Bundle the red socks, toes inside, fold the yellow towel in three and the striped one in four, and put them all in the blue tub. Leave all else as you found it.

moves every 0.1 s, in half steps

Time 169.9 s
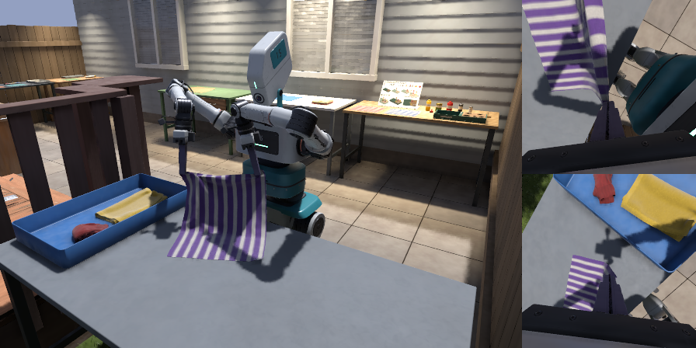C521 R422628576495598480502520598003e404556661 L498628574522597499503501600002e535564520

R508528455526508493500 L509528430503508530500
R510542440523508492500 L509540415500508533500
R507554431514508495500 L505554414497508527500
R500564426 L501564418496506520500
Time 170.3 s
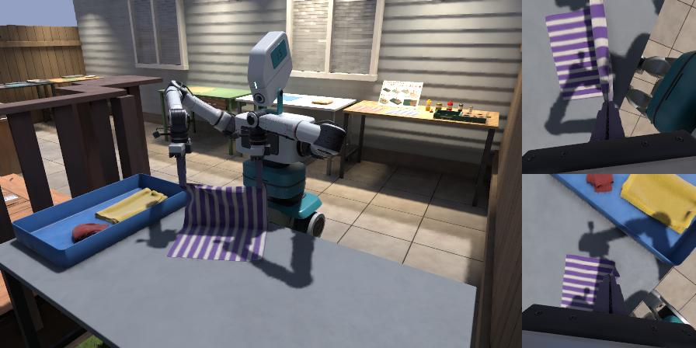C521 R424636564499600496509504600002e407556638 L500637557500600499509501600002e557575510

R496572425494502503500 L499570419495502513500
R496576422489500502500 L498574421495500510500
R495576421489500502500 L496576422494500508500
R495578421489500502500 L496576422493500510500e550542501
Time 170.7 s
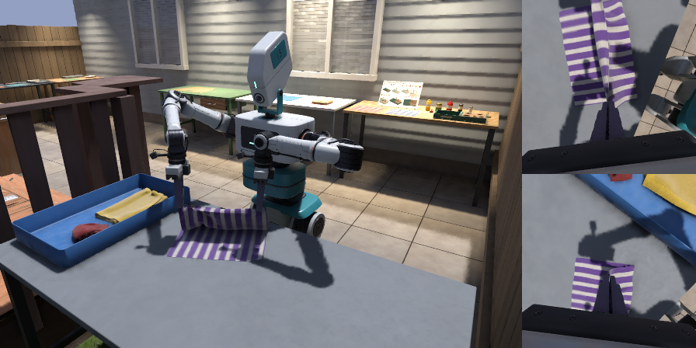C521 R423653547499600492509508599002e408565623 L499653540492600496509505599002e571588508

R495576421487500504500 L498576421493500510500
R495572423487500504500 L498572423494500508500
R494568429489500502500 L496566428495500507500
R494560437 L494558437
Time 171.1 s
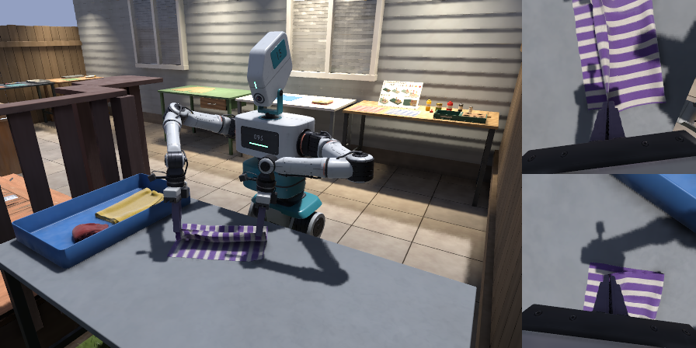C521 R423669530497599485509515598002e412576610 L499669523486599492509509599002e581597509

R494550446496500501500 L495550447497500503500
R493538457 L495538459
R496526472 L498526472497498500500
R498514486497500500514 L499514484497500500514
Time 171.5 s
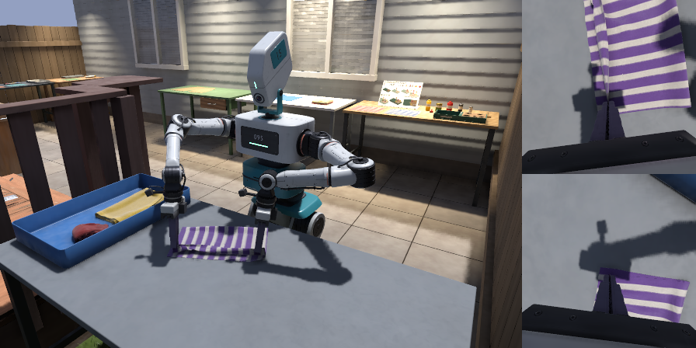C521 R422678521497599484509517598002e416586602 L498678514486599491509510599002e582600509

hold
hold
hold
hold
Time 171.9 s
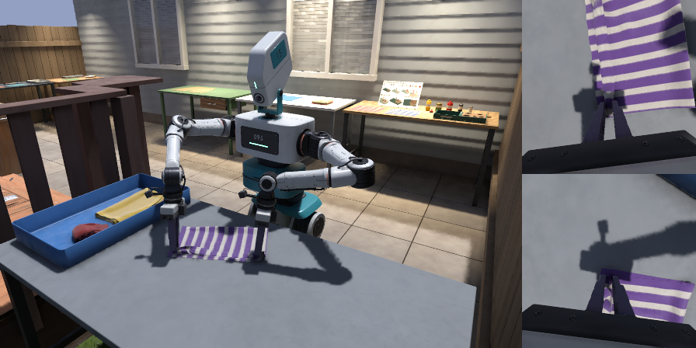C521 R422678520497598483509518598016e416586602 L498678513485598490509511599016e582601509

hold
hold
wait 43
R500500497500500500540 L499500499500500500540
R499498496500500500540 L500498497500500500540
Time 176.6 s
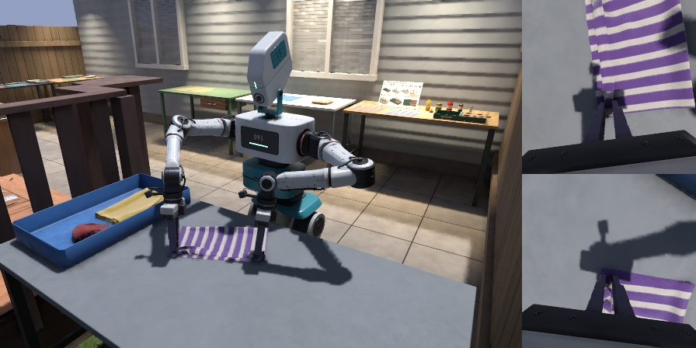C521 R421678520497598482509518598016e416586602 L498678513485598490509511599016e582601509

R500498492500500500540 L499498493500500500540
R499498484500500500540 L498498483500498500534
R498498474500500500534 L497498473
R496496466 L496496466
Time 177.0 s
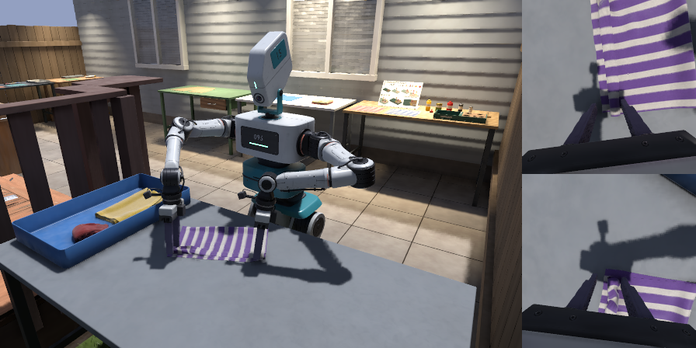C521 R421678517497598483509518598056e418588600 L498678509486598490508511599058e582601509

R496492460 L497490462
R495484459 L496484460
R496484469 L497484467e497488500
R498492486
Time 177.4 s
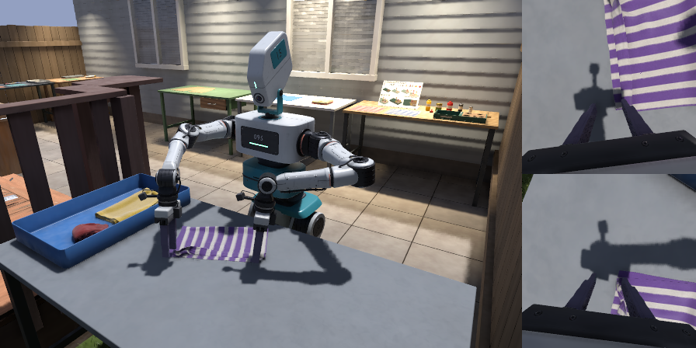C521 R420675509497598483509517598058e426593594 L497675501485598491508511599058e581599509

hold
hold
L500500500
hold
hold
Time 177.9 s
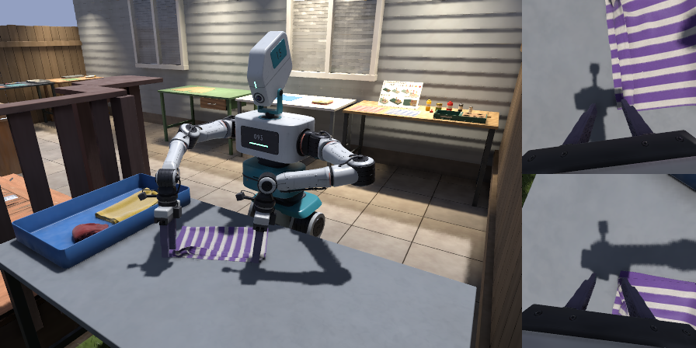C521 R420675508497598482509518598058e426593593 L497675501486598490508511599058e581599509

R500486500 L501498501503494500500
R503470500 L501494504504486499496
R506450503501498501500 L501490507506472497500
R512438508503492500497 L501488510509462495492
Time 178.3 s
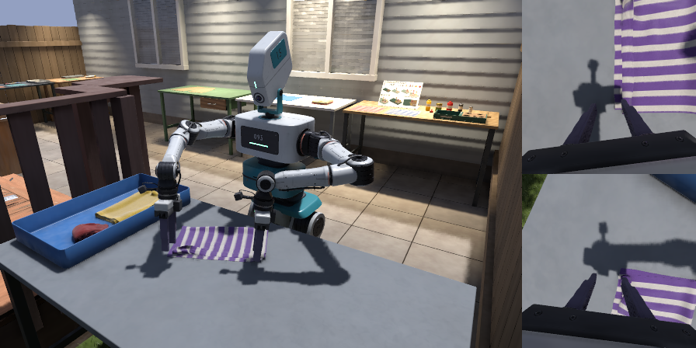C521 R421667509497598483508517598058e426589594 L497673502488599492493507600050e580598508

R535446520506480503500 L501486510510456493500
R561462534508466503492 L501484513510454493497
R586480549511454503500 L501484513509454495500
R602492558514446503496 L502486511507452493500
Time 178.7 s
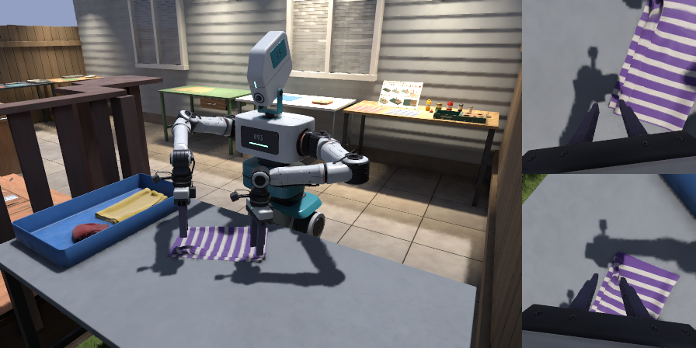C521 R436660517498599489479511597047e425580597 L497670505495600496459501591047e576597508

R608496561515442502500e514468503 L504488513507452493500e483486496
R609498560514440501500 L501488513506454495497
R608502561513440502500 L501492513506452497500
R608506561510440502500 L501498513503452500500
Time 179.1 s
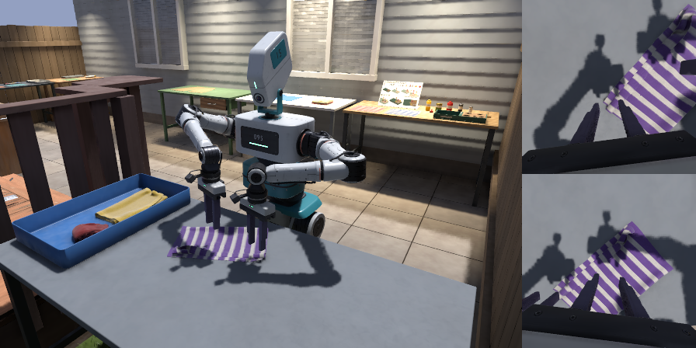C521 R460660531498600498438501578047e428574597 L498668508499600500429499570044e574595507

R606514560506442503500 L502502511503452503500
R605522558503444503497 L501502513501452504500
R605526558501444504500 L502504514503450503500
R604526560500444506500 L502504514503450503500
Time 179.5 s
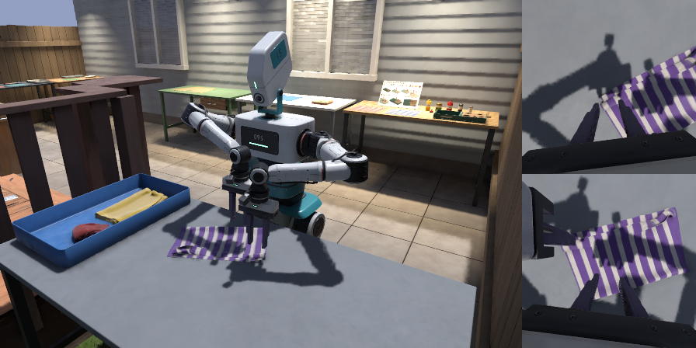C521 R483664544495600498411497545045e434572595 L498669511496600500408496539044e575596507

R601524557501444504500 L502504511504454504500
R591522552501450504500 L502504511503458506500
R569518540501462504500e538512482 L501504510503468503500
R544512525501476501500e516522485 L500502506501478501500
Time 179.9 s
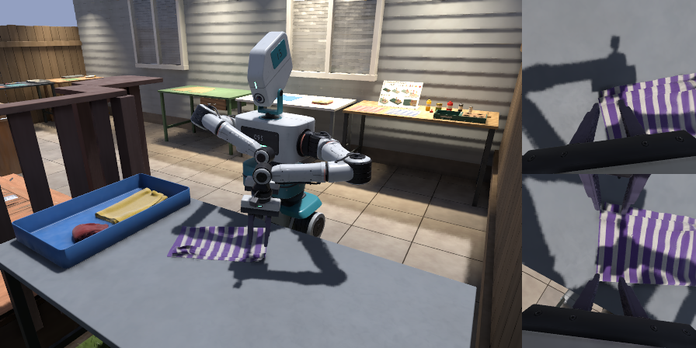C521 R501669554492600496401493512044e445572590 L498669513493600501401493512044e578597508

R521506511501488499500e503518492
Re500508497 L500500500
hold
hold
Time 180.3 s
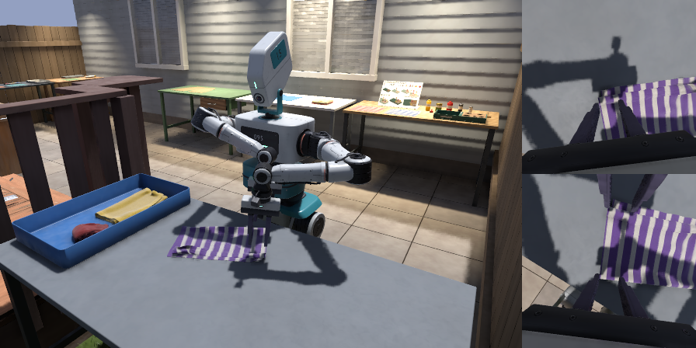C521 R502669555493600497401493509044e445575589 L498669513493600501401493510044e578597508

R485498511 L476498506500506497493e468490494
R466498523502500496500 L446496515499514496480
R442496534502500493500 L414492525497522494500
R430494545505500493500 L394490530497528494468
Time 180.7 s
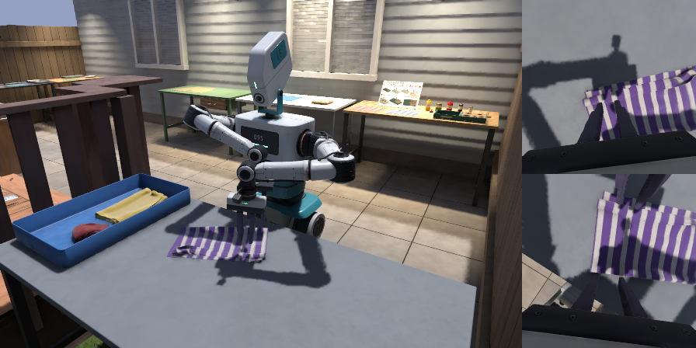C521 R493669560496600497400496509044e436573593 L484668517497600500403497522017e565595506

R427494548505500493500 L384490533497532494500
R429496547503500494500 L383494532499530496496
R436498543503500497500 L383504529499528499500
R443498539 L381512528499528501500
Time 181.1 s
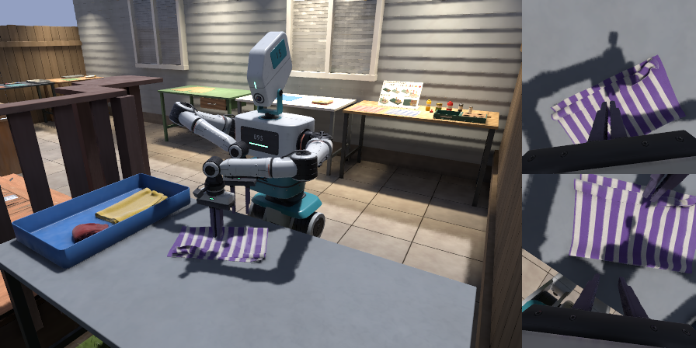C521 R479668570500600499400500509044e420572604 L459668524500600500410500544006e536595510

R448500535 L381518525498526504500
R451500532501500499500 L380522523497524506493
R452500531 L383524521497524506500
R453500529 L392526518497522506500
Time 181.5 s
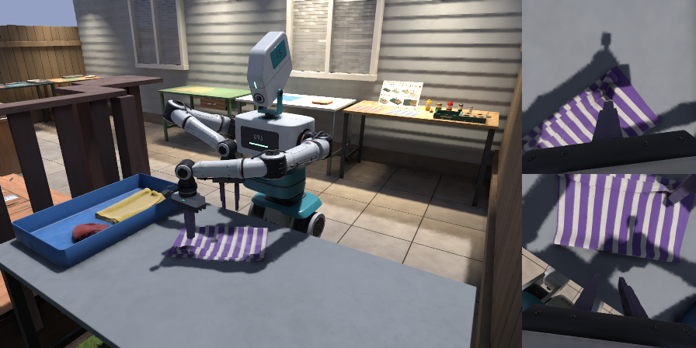C521 R469668577501600500400501509044e410572615 L436672528499600500418499558000e512599524

R464500523 L423532508497516506500
R475500517 L456540497498510504500
R485500511 L482538481
R491500505 L495530474
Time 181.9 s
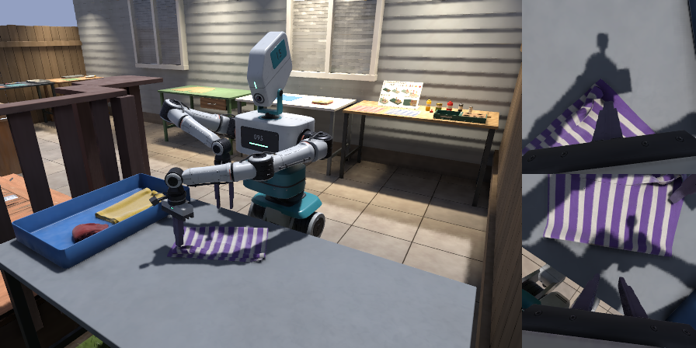C521 R463668581501600500400501509044e405572621 L425680529497600499424498565000e501605534

R496500501 L503516468
L507506464499500501500
L511500462
R503500497 L516500467
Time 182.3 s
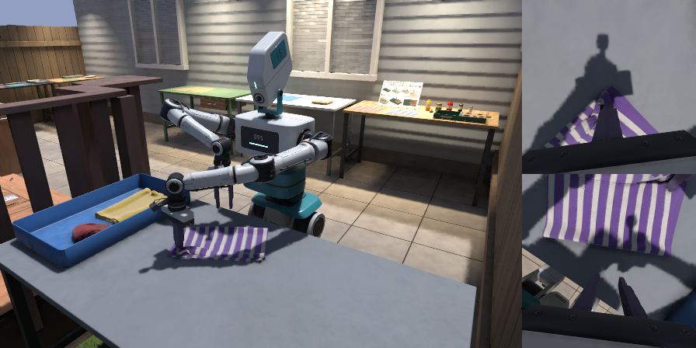C521 R462668581500600500400500509044e405572622 L426682521496600499424498565000e503606533

R507500496 L526500478500500497500
R512500495 L537500487500500494500
R514500492 L544500492503500494500
R515500489 L547500492502500496500
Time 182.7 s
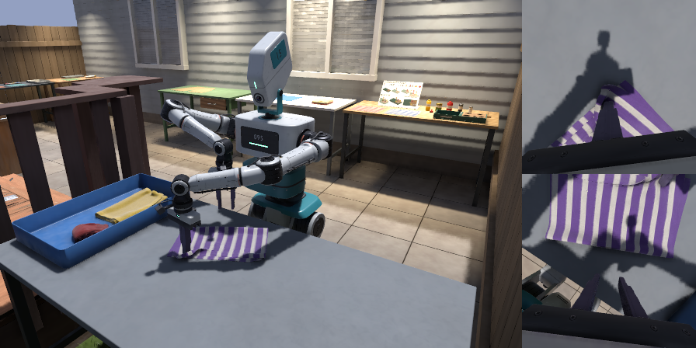C521 R465668579500600500400500509044e407572619 L435682517499600500424500565000e508605527

R520500487 L548500494
R525500485e522492474 L553500495
R528500483e524492473 L554500497
R526500481e522498474 L553500495
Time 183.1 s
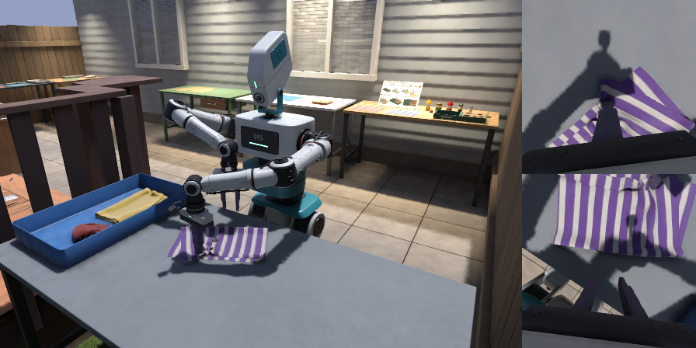C521 R470668576500600500400500509044e411571614 L446682516499600499424500565000e520604518

R525500483e519502477 L553500495501500499500
R525500483e519502477 L553500495
R526500484e521500478 L554500497
R526500484e521502478 L554500497e549490479
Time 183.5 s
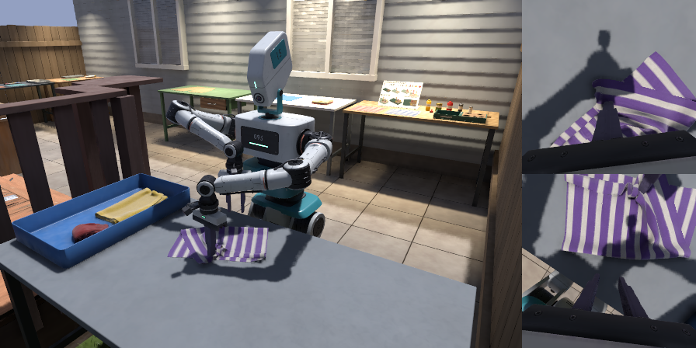C521 R475668573500600500400500509044e416571609 L456682515499600499424500565000e531603512

R525500483e521504478 L553502495
R525500483e521504478 L553500495
R525500483e522504480 L553500495
R526500484 L553500495
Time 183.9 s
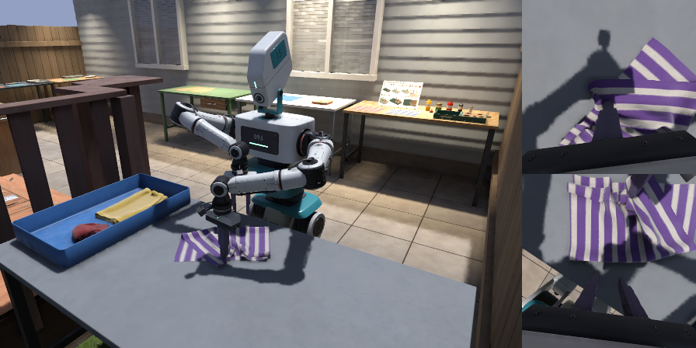C521 R481668569500600500400500509044e420572604 L468682514500600499424500565000e542601508

R526502484 L553500495
R526502481 L553500495
R526502481 L553502495
R526500484 L553502495
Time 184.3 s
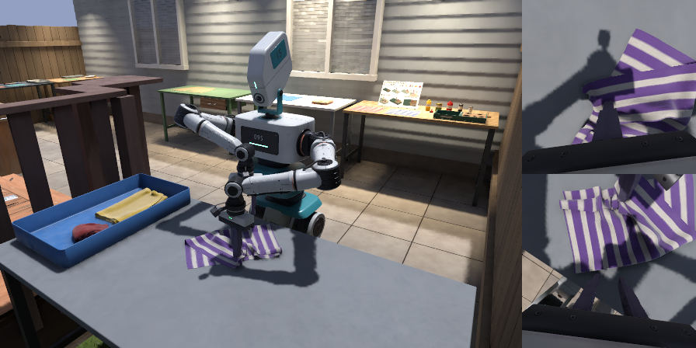C521 R487668564500600500400500509044e425573599 L481682513500600500424500565000e554601506

R526500484 L553500495
R525502483 L553500495
R525502483 L553500492
R525502483 L551500491
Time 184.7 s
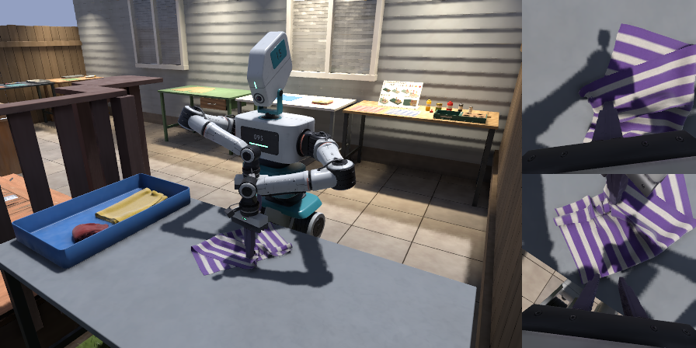C521 R493668561500600500400500509044e431575596 L493682512500600500424500565000e565601506

R523502484 L550500487
R525502485499500501500 L549498482501498499510
R528502483498500504500 L542488481501492499507
R531502480495500507500 L530474483500486500519
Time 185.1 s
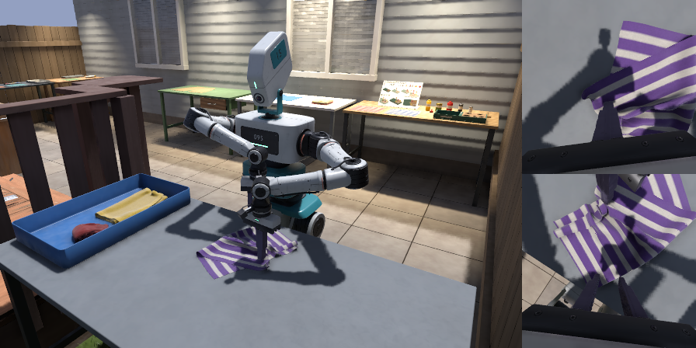C521 R499669557498600500400498509044e437576592 L502680508500600500421500561000e576600507

R528502483494500508500e526498490 L515462489500472500500e517480504
R522502485495502510500e535506484 L499456499500458500530e500476503
R512502492 L485460511499446499500
R504502496497500503500 L481466520501440499534
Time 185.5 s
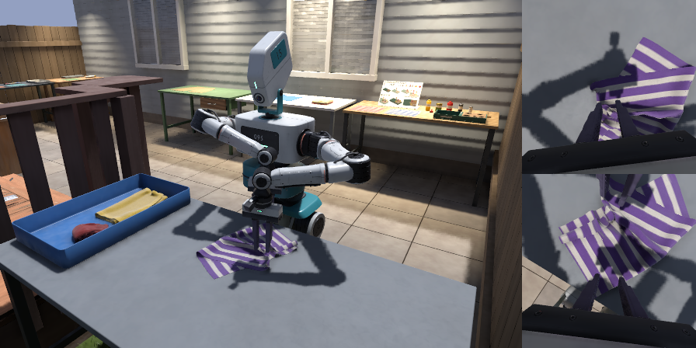C521 R503669555493600497401493510044e444576589 L502671509500600500405500531042e577596508

L481474520501450499500
R499500501 L487480515500464500500
L494490508500482500500
L497496503500494500500
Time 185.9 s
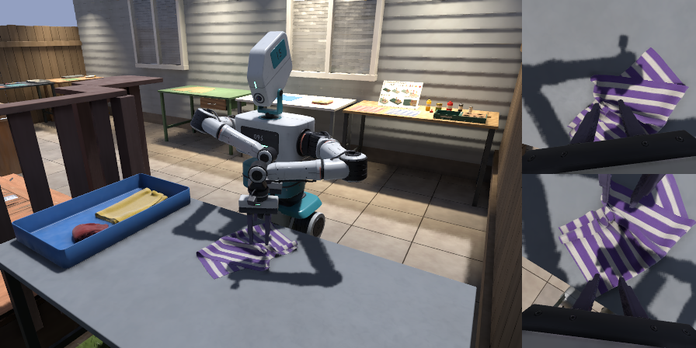C521 R502669555493600496401493510044e444576589 L499668512500600500400500509044e574595507

hold
hold
hold
Re486526497
Re479550492
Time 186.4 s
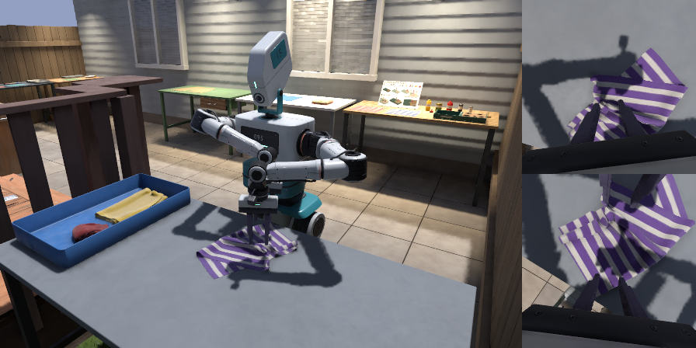C521 R502669555493600496401493509044e443578589 L499667512500600500400500509044e574595507

Re479558492
Re483558494
Re489560494
hold
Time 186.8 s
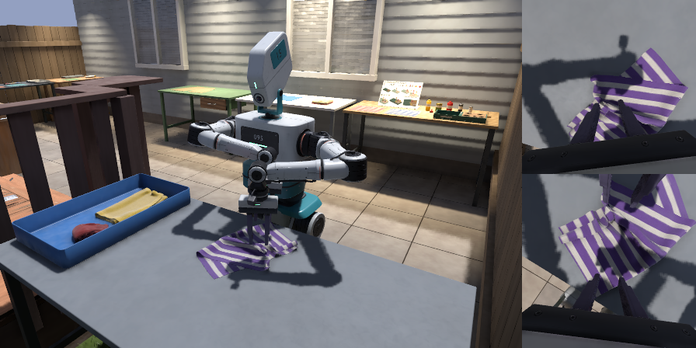C521 R502669555493600496401493509044e439591587 L499668512500600500400500509044e574595507

hold
hold
hold
B500500506
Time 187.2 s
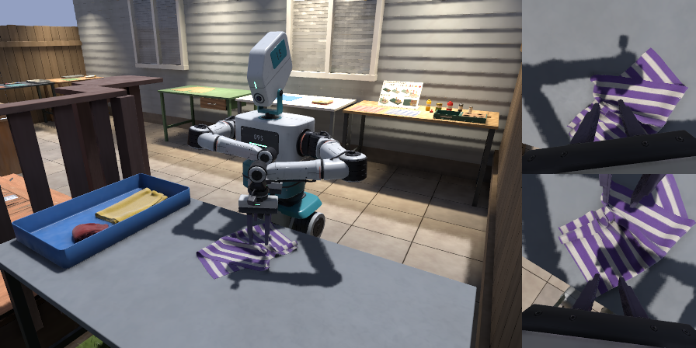C521 R502669555493600496401493509044e439592587 L499668511500600500400500509044e574595507

B500500519
R501500499 B499500535
L504502499 B499500548
B498500559
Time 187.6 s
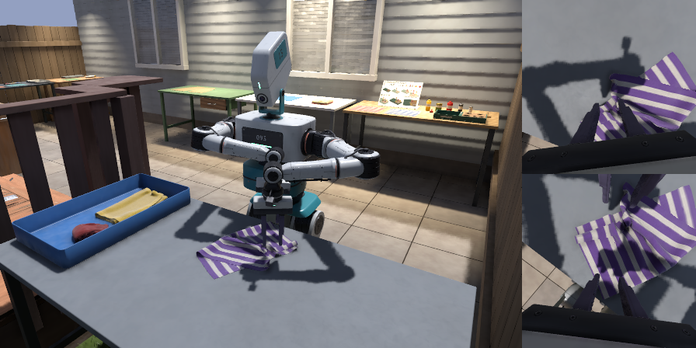C521 R512669553493600495400493498044e444592580 L514668510500600500400500497044e586595513

B498500566
R501500501 B498500569
B499500569
B499500564
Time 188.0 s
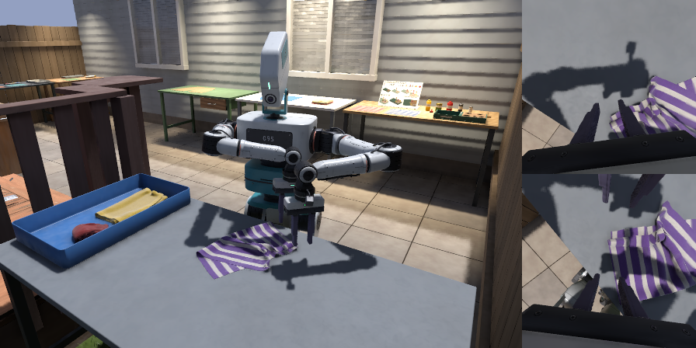C521 R529669553494600494403493477044e457592565 L540668512500600500403500476044e610595530

B499500556
B499500545
B499500532
B499500516
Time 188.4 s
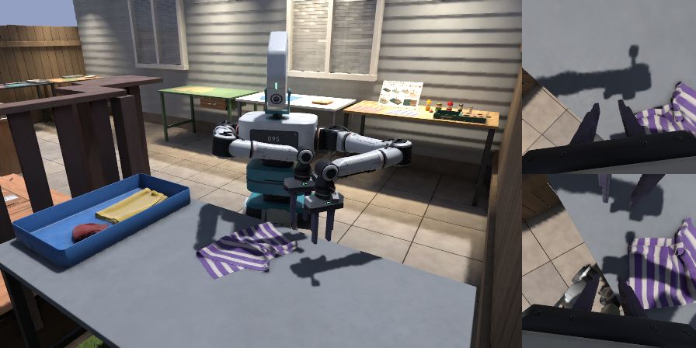C521 R539669555495600493407493465044e467592557 L555668515500600500407500464044e624595544

R499500499 L496498498
hold
hold
hold
R497500500
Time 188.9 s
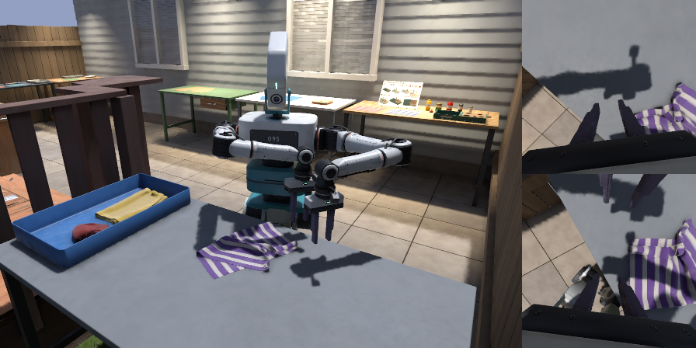C521 R539669555495600493407493465044e468592557 L555668515500600500407500464044e624595544

R482496498501498499500 L500498500500504500500
R462492497501494499497 L500498500500508500497
R432488494504488499500 L500496500500514500500
R407484490507484499500 L500494500500520500500
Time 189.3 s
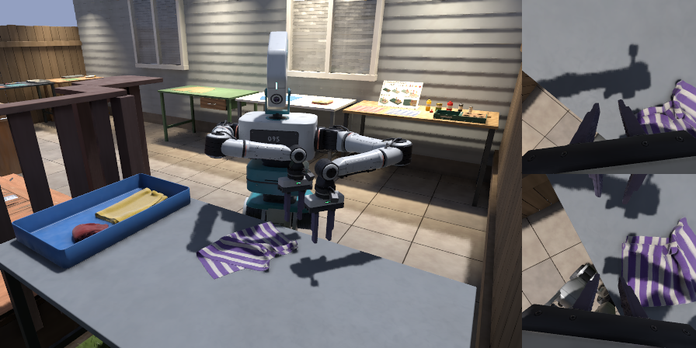C521 R530668554497600494408494460044e458591557 L555667515500600500405500470044e624595544

R391480488509482498500 L499492501500524500500
R389480485507478496500 L499492501500524500500
R394482473504470499497 L494494503500528500500
R401486458503462500500 L490496504500532500500
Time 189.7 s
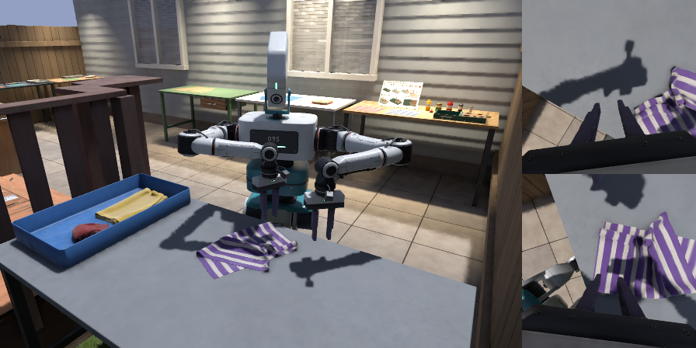C521 R507663550500600498417499444038e432591562 L554665515500600500401500489041e624594544

R412492437500454500500 L484498506500534500500
R420496422496446501500 L481500509500538500500
R423496413493440501500 L478500509500540500497
R423496410491438502500 L478500509500540500500
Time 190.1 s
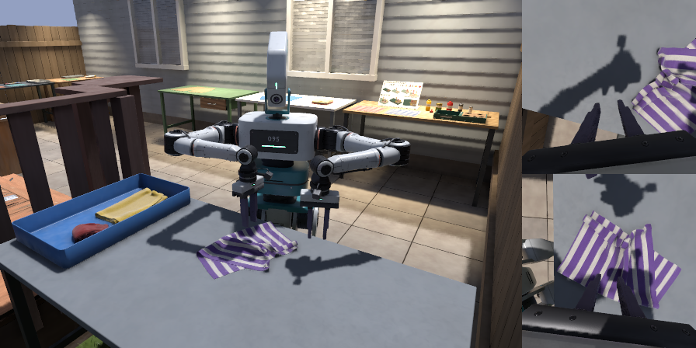C521 R488662534502600496445498417038e419593569 L550665517500600500402500518041e621595542

R426498411493438504500 L476500509500540500500
R432500411494438505500 L476502509500540500500
R443506411497438508500 L477506510501542501500e479496489
R454514412500440511500 L475508512501544501500
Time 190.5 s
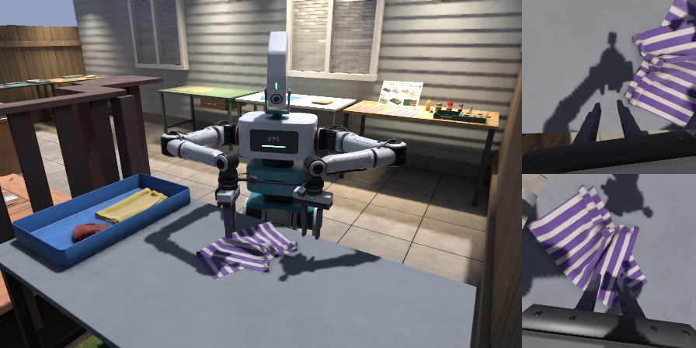C521 R473662515501600494488494401038e417595570 L545666519500600500412500548038e617594540

R467518411502440514500 L474510510503546503500
R477522410504440516500 L473512512503546503500
R482524413505444517500 L473512512503546503500
R484522420505448517500 L475512512503542503500
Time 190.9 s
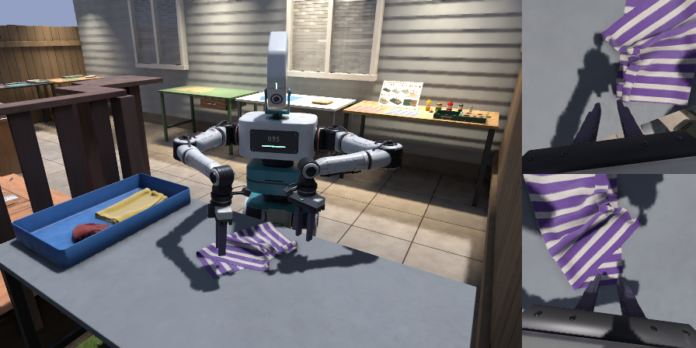C521 R467667495492600496532499405038e432597562 L539668522499600502434497575038e613596538

R488514440504460513500 L483510508503532503500
R493510460502474509500 L488506505501520501500
R498504480501486504500 L493502504501510501500
R502502493
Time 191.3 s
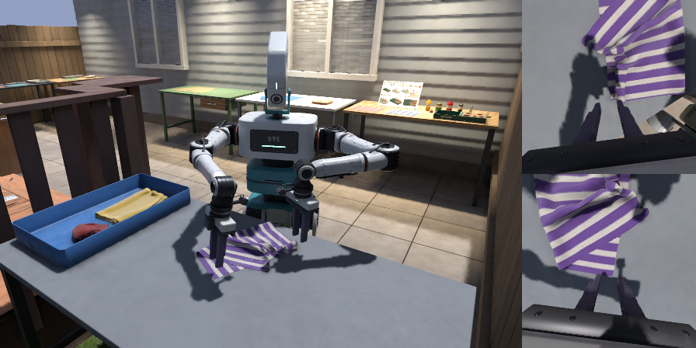C521 R465669486487599498551505414038e446599557 L536670523498600504448495586038e611597536

hold
hold
R501514501500502497500 L496518493
R501528504502502496500 L492538488499502499500
